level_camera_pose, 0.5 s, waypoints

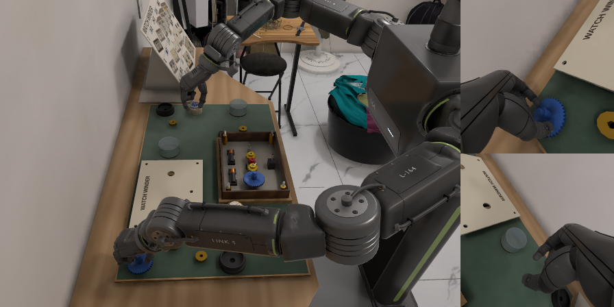R -87 588 860, 0 100 1, -92 0 -39, 14, tips 13 21 105, 12 58 106, 5 36 62, -8 34 55, -18 33 50. L -178 686 427, 0 100 0, 96 0 -29, 17, tips 13 -19 105, 13 -60 105, 5 -36 62, -8 -34 56, -18 -33 49. Base. Camera 1539, 2 67 75, 100 -3 0
R478647465500600501408500461014t500500500i500500500m500500500r500500500l500500500 L456672357500600500596500471017t500500500i500500500m500500500r500500500l500500500 B500500500

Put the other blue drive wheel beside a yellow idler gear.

L456672357500600500596500471010t500495500i500504500l501500499
